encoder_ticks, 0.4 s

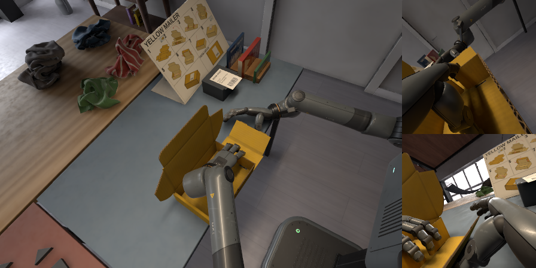R joints -8 26 -3 105 99 -39 -11, 532 -166 34, 18 91 -37, 96 -8 28, 96, tips 17 -24 117, 30 117 117, 6 118 118, -19 118 115. L joints 33 38 -46 104 83 -58 -45, 492 -13 20, 0 -22 -98, 2 98 -22, 96, tips 16 33 111, 30 -118 115, 6 -120 116, -19 -120 113. Torso joints 662. Base. Camera 328 303 794, 36 -42 -83, -84 -53 -10
1952,2338,2019,3239,3170,1605,1919,96,17,-24,117,30,117,117,6,118,118,-19,118,115,2421,2481,1526,3228,2991,1392,1532,96,16,33,111,30,-118,115,6,-120,116,-19,-120,113,662,0,0,2048

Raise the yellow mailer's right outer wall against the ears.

1948,2348,1977,3282,3096,1658,2001,96,17,-24,116,30,117,117,6,118,118,-19,117,115,2410,2478,1531,3213,3010,1398,1503,96,16,38,107,30,-119,115,6,-120,117,-19,-120,114,662,0,0,2048
